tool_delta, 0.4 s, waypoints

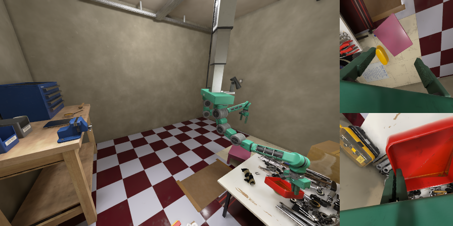R 823 748 536, 9 98 -18, -12 19 97, 4. L 1049 626 1501, 0 100 0, 3 0 100, 104. Base. Camera 928, 0 32 95, 100 0 0

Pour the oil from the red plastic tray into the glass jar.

R480487502501500500496 L500500500 B500500500
